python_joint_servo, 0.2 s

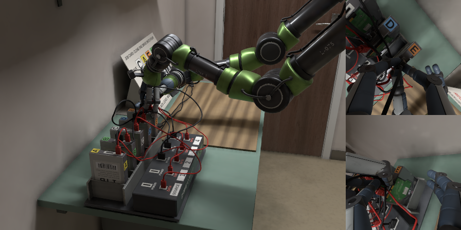R joints -1 36 41 94 -85 29, 743 5 164, 54 75 -39, 51 -66 -55, 100, tips 0 -60 146, 12 58 147, -12 58 147. L joints -15 32 76 15 -66 139, 728 44 171, 22 12 -97, 64 -77 5, 18, tips 0 3 140, 12 -13 143, -12 -51 147. Torso joints 719. Base. Camera 318 1142 690, 24 -87 -43, -96 -26 -2
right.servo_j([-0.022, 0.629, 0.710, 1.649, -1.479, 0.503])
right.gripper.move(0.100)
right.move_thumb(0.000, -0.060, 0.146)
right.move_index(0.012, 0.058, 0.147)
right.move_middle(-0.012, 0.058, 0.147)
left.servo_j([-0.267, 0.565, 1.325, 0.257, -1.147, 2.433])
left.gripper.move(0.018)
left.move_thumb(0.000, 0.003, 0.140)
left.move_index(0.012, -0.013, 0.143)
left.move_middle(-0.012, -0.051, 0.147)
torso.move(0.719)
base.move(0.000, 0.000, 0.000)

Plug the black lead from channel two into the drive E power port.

right.servo_j([-0.023, 0.628, 0.706, 1.649, -1.479, 0.499])
right.gripper.move(0.101)
left.servo_j([-0.265, 0.566, 1.329, 0.260, -1.154, 2.433])
left.gripper.move(0.003)
left.move_thumb(0.000, 0.000, 0.139)
left.move_index(0.012, -0.006, 0.140)
